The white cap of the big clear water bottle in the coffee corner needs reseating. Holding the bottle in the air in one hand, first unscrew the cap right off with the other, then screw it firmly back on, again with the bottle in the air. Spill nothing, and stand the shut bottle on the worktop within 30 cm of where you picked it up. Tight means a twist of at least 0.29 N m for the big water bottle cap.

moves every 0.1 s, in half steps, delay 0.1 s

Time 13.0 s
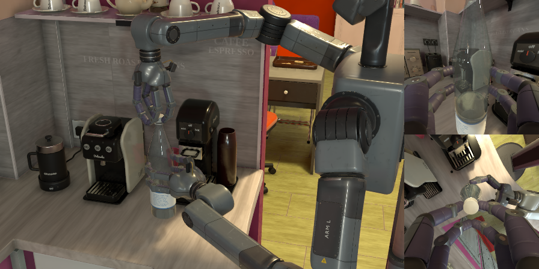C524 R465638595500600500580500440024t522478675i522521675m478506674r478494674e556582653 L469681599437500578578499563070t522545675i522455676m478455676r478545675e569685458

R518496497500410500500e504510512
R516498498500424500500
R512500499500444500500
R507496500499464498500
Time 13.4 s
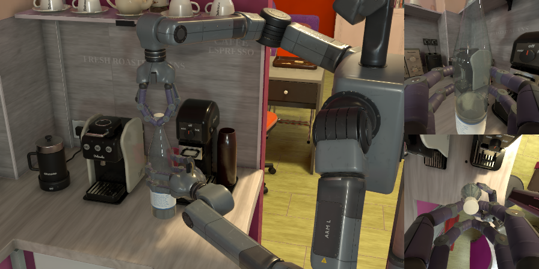C524 R468638594500600500600500501024t522478675i522521675m478506674r478494674e557585656 L469681599437500578578499563070t522545675i522455676m478455676r478545675e568685458

R503486500499482498500
R503478500t500529486m500462474r500538474
R503468500t500523490i500465483m500469481r500531481
R502460499t500517494i500473488m500476487r500523487e503478490
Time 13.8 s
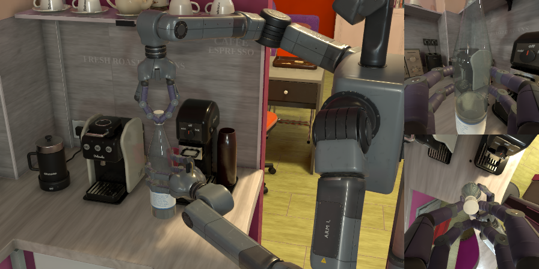C524 R469635594500600500599500513024t522478675i522521675m478506674r478494674e557585656 L469681599437500578578500563070t522545675i522455676m478455676r478545675e568685458

R502460499t500512496i500479492m500482491r500517491
R502466499t500513496
R502476499r500518491
R503486500
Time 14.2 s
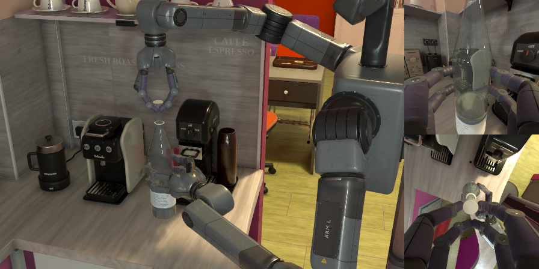C524 R469627594500600500599500513025t522476676i522521675m478506674r478493674e557581654 L469681599437500578578500563070t522545675i522455676m478455676r478545675e568685458

R501494502
hold
hold
R504508499500500507500
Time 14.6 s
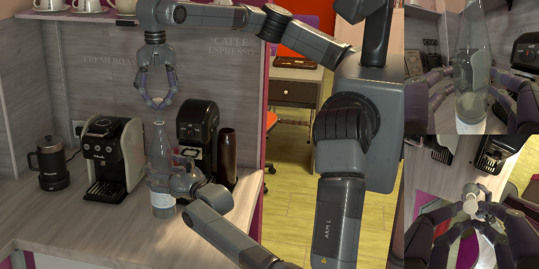C524 R469626594500600500599500512025t522476676i522521675m478506674r478493674e557581654 L469681599437500578578500563070t522545675i522455676m478455676r478545675e568685458

R507518500500500513500
R510524503498500514500
R509526505498500514500
R507526502498500514500
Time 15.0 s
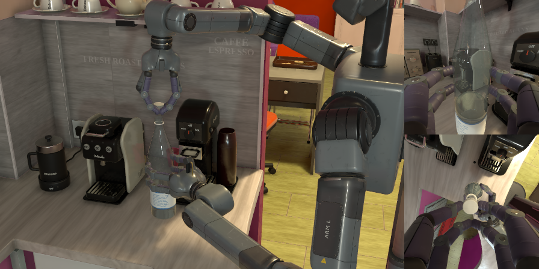C524 R470630594491600499599509512025t522476676i522521675m478506674r478493674e560582659 L469681599437500578578500563070t522545675i522455676m478455676r478545675e568685458

R504524499499500511500e518502524 Lm500530492r500472495
R502520499499500506500e511502514
R502514499500500503500
R502512499
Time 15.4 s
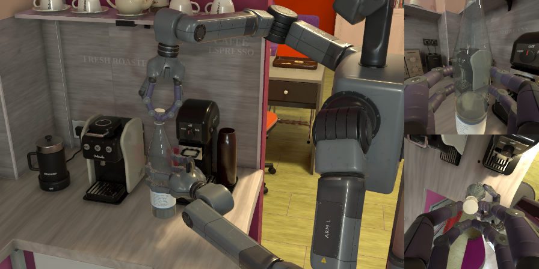C524 R470634595485599498598515512025t522476676i522521675m478506674r478493674e563584664 L469681599437500578578500563070t522545675i522455676m478455676r478545676e568685458

R500510500
R497506500
R497502500500500497500
R497502500501500489500
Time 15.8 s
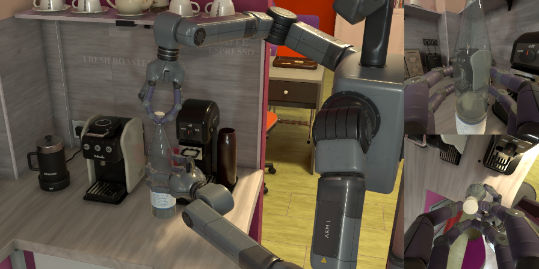C524 R469637595485599498598515512025t522476676i522521675m478506674r478493674e563585665 L469681599437500578578500563070t522545675i522455676m478456676r478545676e568685458

R496504498503500480500
R496508498503500480500
R499508498503500485500
hold
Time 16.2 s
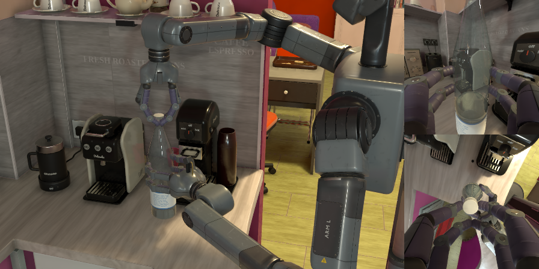C524 R469638594498600500599502512025t522476676i522521675m478506674r478493674e558586659 L469681599437500578578499563070t522545675i522455676m478456676r478545676e568685458

R503500500500500497500
hold
hold
R497502500500518500500
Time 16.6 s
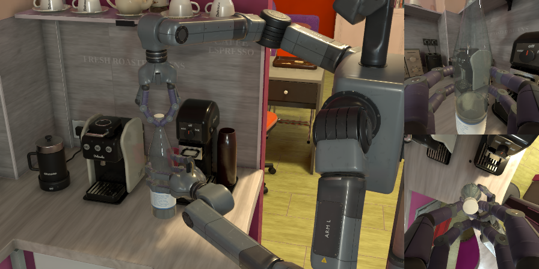C524 R469639594500600501599500512025t522476676i522521675m478506674r478493674e557586657 L469681599437500578578500563070t522545675i522455676m478456676r478545676e568685458

R494502499500538500500e501490494
R490500500500558500500t500516494i500478492m500480490r500521490
R488500501500576500500t500518493i500476490m500478488r500523488
R486500505500590500500t500520493i500473489m500476487r500525487e499486488
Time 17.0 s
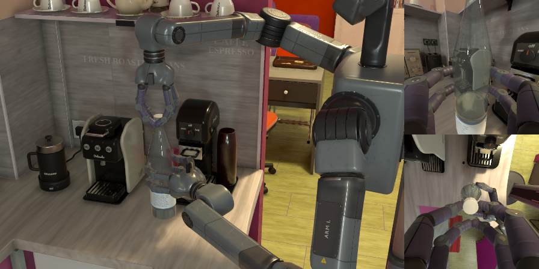C524 R467639595500600501597500478025t522476675i522521675m478506674r478493675e556584656 L469681599437500578578500563070t522545675i522455676m478456676r478545676e568685458

R485500509500598500500t500524490i500467484m500470482r500531482e499484488
R486500511500602500500t500526488i500463481m500466478r500534478e501488492
R488502514500602500500t500530485i500457476m500461473r500539473e504488495
R492500516500602500500e506486498
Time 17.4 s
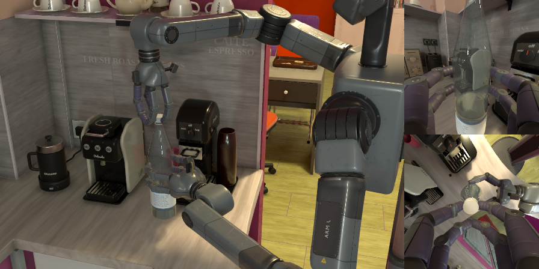C524 R464639597501600500556500417024t522478675i522521675m478506674r478494674e556582653 L469681599437500578578500563070t522545675i522455676m478456676r478545676e568685458

R496500518500604500500e508484501
R502500519501604502500e512482506
R505500519501602502500e513482507
R506500518500602500500e515474503
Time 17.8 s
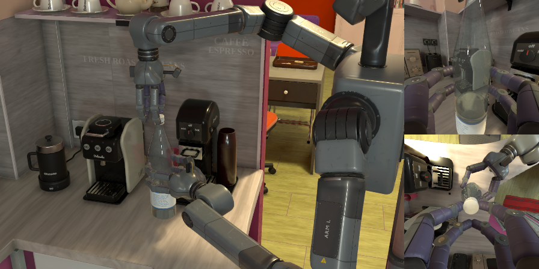C524 R463639601500600500479500402024t522478675i522521675m478506674r478494674e557578653 L469681599437500578578500563070t522545675i522455676m478456676r478545676e568685458

R509500515500600500500e518468501
R513500513500598500500e518472504
R516500511500598500500e519474505
R517500509500598500500e519474505
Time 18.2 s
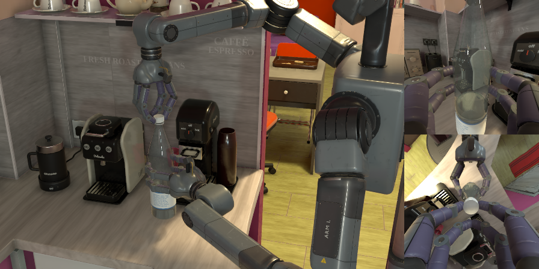C524 R465639604500600499417500444024t522478675i522521675m478506674r478494674e561572654 L469681599437500578578500563070t522545675i522455676m478456676r478545676e568685458

R519500508500598500500e520472503
R521500504500598500500e520470500
R519500498500600500500e518470494
R521500494500600500500e517470489
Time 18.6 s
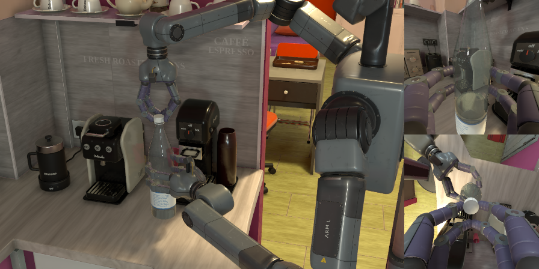C524 R469639605499600499401500517024t522478675i522521675m478506674r478494674e566566654 L469681599437500578578500563070t522545675i522455676m478456676r478545676e568685458

R518500491502598499500e516468485
R517500489502598499500e513468480
R513502487500594500500e512468476
R512502486500590500500e509472473
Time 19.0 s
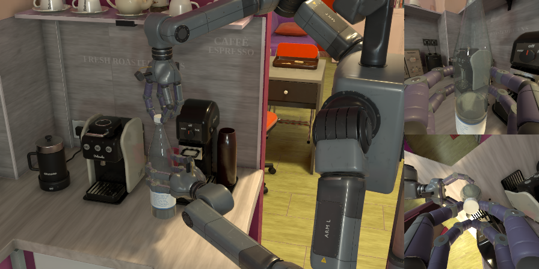C524 R472639603499600500440500580024t522478675i522521675m478506674r478494674e569558651 L469681599437500578578500563070t522545675i522455676m478456676r478545676e568685458

R509500485500580500500e506476472
R506500488500566500500e503480475
R503500490500554500500
R502500493500546500500e498496491
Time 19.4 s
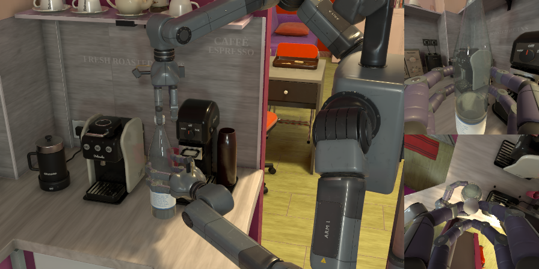C524 R473639601499600500488500599024t521478675i522521675m478506674r478494674e571553645 L469681599437500578578500563070t522545675i522455676m478456676r478545676e568685458

R502500493500540500500
R501502494500532500500
R502500496500522500500
hold
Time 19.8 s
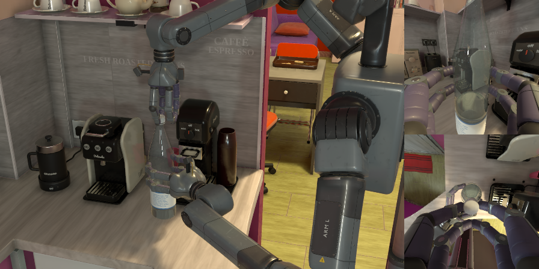C524 R473640599499600500519500598024t520478675i522521675m478506674r478494674e571552643 L469681599438500578578500562070t522545675i522455676m478456676r478545676e567685457

hold
hold
Rt502528487i499458477m500463475r500537475
Rt501514495i499478492m500481490r500519490
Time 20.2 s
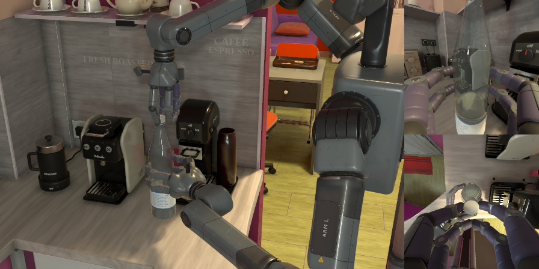C524 R473639599499600500521500598024t520478675i522521675m478506674r478494674e571551642 L469681599438500579579500562070t522545675i522456676m478456676r478545676e566684456

R502498499t500499500i500500501m500499500r500501500
Rt500498500i500501500m500501500r500499500 L500498500
R502494499t500498500i500503500m500502500r500498500 L503502500
R501486502t500497499i500503499m500503499r500497499 L503512500
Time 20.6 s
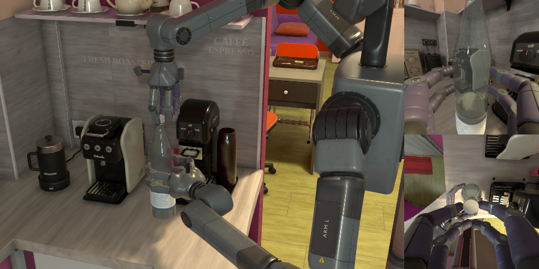C524 R474639599499600500522500598029t520475675i522523676m478508675r478491675e571551642 L469681599438500578578500562070t522545675i522455676m478456676r478545676e567684457

R501474502t501491500i500508499m500513500r500487500 L503524500
R501462502t502481500i500516500m500527501r500473501 L503532500
R502454499t502479501i500520500m500532501r500468501 L503536500
R500452497t501487501i500514501e507488490 L500534500
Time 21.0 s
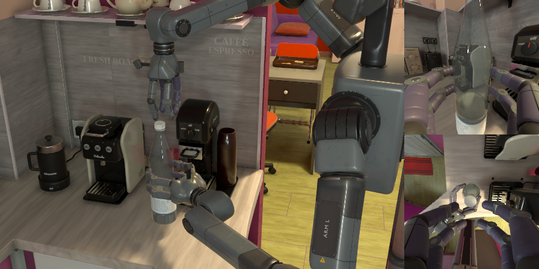C524 R473633599499600500522500597054t521461675i522534676m478526676r478473676e572550643 L469688599437500578578500563070t522545675i522455676m478456676r478545676e568685457

R502456499t501498500i500507500r500488500 L500526500
R502464499m500505500 L502520499
R500472500t500503500 L502514499
R503482500r500499500 L501508502
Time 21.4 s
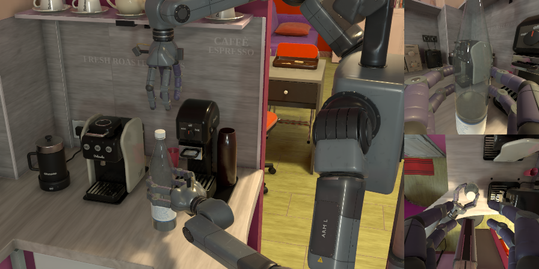C524 R473624599499600500522500597071t522454675i522545676m478544676r478456676e573548641 L469694599437500578578500563070t522545675i522455676m478456676r478545676e567685457

R501490502 L501504502
R500494500
R502498499
hold
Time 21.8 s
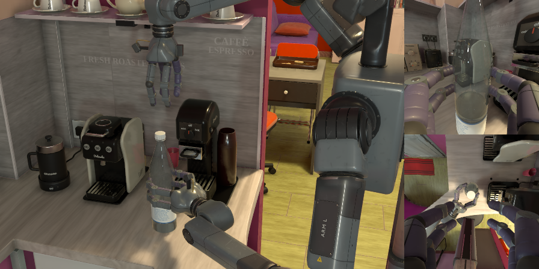C524 R473622599499600500522500597070t522456676i522545676m478544676r478456676e574548641 L469695599437500578578500563070t522545675i522455676m478456676r478545676e566685457

hold
L502500499t500486498i499521496m499523495r499479497
L503500498t500495499i500507499m500508499r500493499
Lt500501500i500499500m500499500r500501500
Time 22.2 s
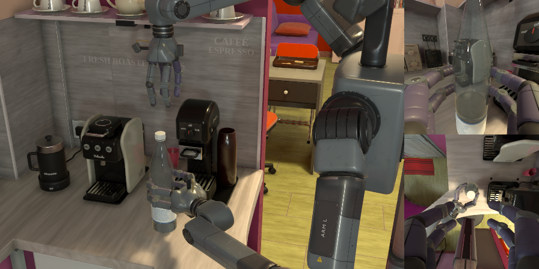C524 R473622599499600500522500597070t522456676i522545676m478544676r478456676e574548641 L469695599437500578578500563071t522545676i522455676m478455676r478545676e566685457

L502500496t500502500i500498500m500498500r500502500
L502500496t500502500i500498500m500498500r500502500
L505500494t500503500i500497500m500497500r500503500
L513500485t500511500i500488500m500488500r500511500
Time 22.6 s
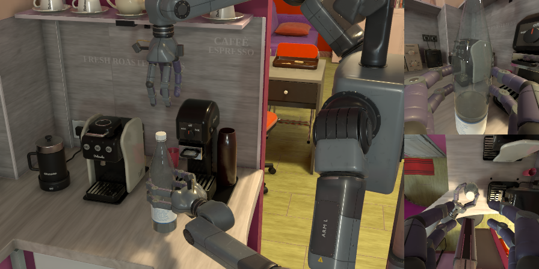C524 R474622599499600500522500597070t522456676i522545676m478544676r478456676e574548641 L470695598437500578578499563078t522549676i522452676m478452676r478549676e567684457

L524498472t500522500i500480500m500480500r500521500
L535494458t500521500i500476500m500476500r500525500
L544486446500500500500t500517500i500482500m500481500
L546484442e533452442
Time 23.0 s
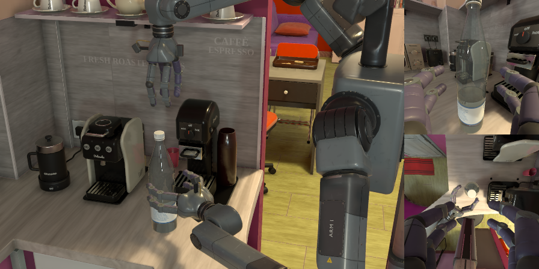C524 R473622599499600500522500597070t522456676i522545676m478544676r478456676e574548641 L476694591437500578578499563123t522571676i522429676m478429676r478572676e571681451

L544486446
L537488453m500499500
L530490464
L520492477
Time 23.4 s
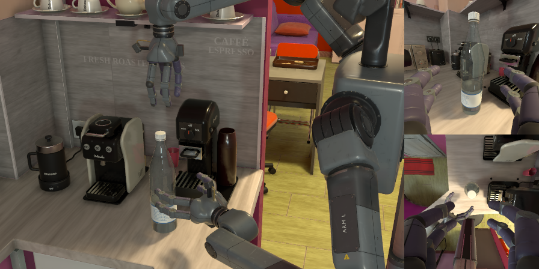C524 R474622599499600500522500597070t522456676i522545676m478544676r478456676e574548641 L485691579437501578578499563135t522577676i522423676m478423676r478577676e578670439

L512496486
hold
L502500499
hold
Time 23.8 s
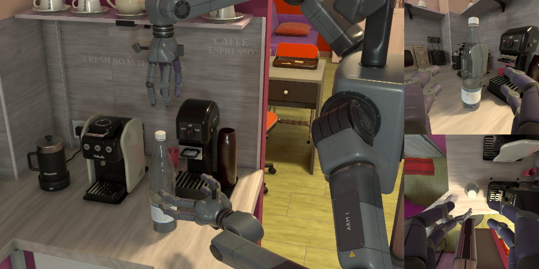C524 R474622599499600500522500597070t522456676i522545676m478544676r478456676e574548641 L487690576437500578578499563135t522577676i522423676m478423676r478577676e580666435

hold
hold
hold
hold
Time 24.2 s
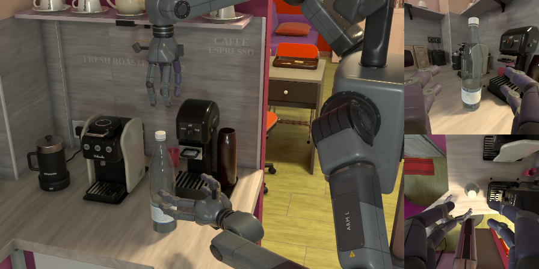C524 R474622599499600500522500597070t522456676i522545676m478544676r478456676e574548641 L487690576437500578578499563135t522577676i522423676m478423676r478577676e580666435

hold
hold
hold
hold
